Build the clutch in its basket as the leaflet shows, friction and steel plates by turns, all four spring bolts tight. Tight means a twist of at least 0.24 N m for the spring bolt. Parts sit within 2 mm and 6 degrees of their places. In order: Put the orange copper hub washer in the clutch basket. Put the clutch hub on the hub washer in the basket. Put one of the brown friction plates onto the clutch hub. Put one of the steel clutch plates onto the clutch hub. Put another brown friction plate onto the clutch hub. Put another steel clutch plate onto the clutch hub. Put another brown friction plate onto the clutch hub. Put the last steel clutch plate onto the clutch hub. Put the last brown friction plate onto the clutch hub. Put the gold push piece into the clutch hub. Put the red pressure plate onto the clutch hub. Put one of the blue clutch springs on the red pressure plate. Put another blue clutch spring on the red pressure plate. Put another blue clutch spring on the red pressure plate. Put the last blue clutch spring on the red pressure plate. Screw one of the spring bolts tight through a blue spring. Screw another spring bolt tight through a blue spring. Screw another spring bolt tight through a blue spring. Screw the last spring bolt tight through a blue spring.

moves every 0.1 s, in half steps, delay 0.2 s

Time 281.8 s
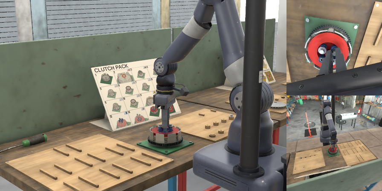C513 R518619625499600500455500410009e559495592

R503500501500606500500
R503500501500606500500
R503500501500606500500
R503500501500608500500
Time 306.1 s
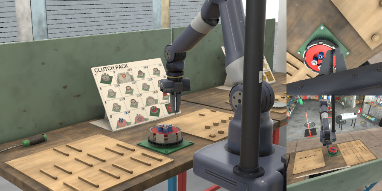C513 R525611642501600501593499536009e564494594

R477520479500482500500
R491514488498490501500
hold
hold
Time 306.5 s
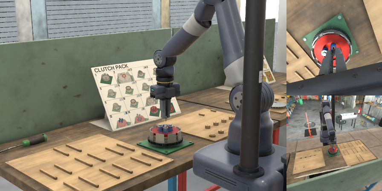C513 R518614635500600501585499552009e561495594

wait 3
R503498501
hold
R503500501
hold
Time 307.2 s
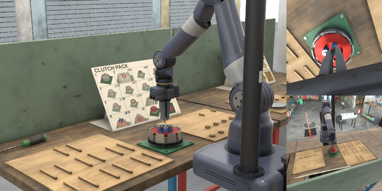C513 R517615635500600500584500554009e560495595

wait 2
R502504499
R503508501
R503512501
R502514499
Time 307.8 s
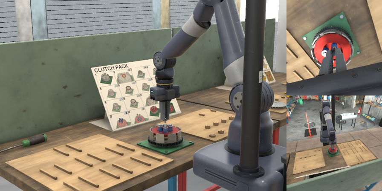C513 R518616635500600500584500554009e560495595

R500514500
R500514500
R502510499
hold
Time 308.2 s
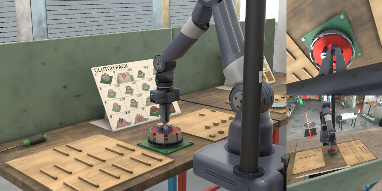C513 R518619635500600500584500554009e559496596

hold
R502502499500546500500
R502502499500592500500
R502502499500610500500
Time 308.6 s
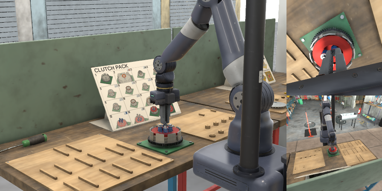C513 R518619635500600500586500550009e558496597

R502502499500612500500
R502502499500612500500
R500502500500610500500
R500500500500610500500
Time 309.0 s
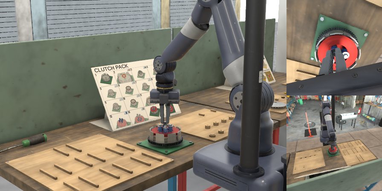C513 R518619635500600501596500473009e558496597

R500500500500610500500
R500500500501612502500
R500500500501610502500
R500500500501610502500
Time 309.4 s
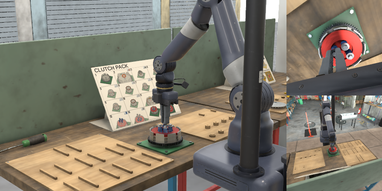C513 R518619635500600501545500411009e558497597

R500500500500610500500
R500498500500610500500
R500498500501610502500
R501498502501608502500
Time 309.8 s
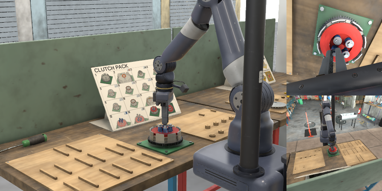C513 R518619635500600501465501406009e558496597

R501498502501610502500
R501498502501610502500
R501498502501610502500
R501498502500610500500
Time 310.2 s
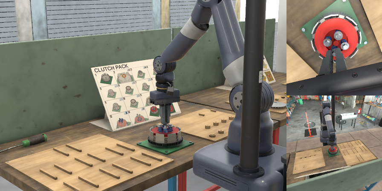C513 R518619635500600501407500462009e558496597

R501498502500610500500
R501498502501610502500
R503498501501610502500
R503498501500610500500
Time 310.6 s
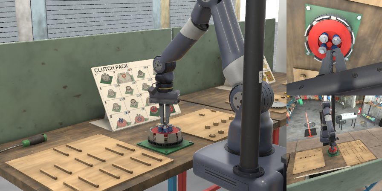C513 R518619635500600500409500542009e558497597

R503498501500610500500
R503498501500610500500
R503498501500610500500
R503498501500610500500
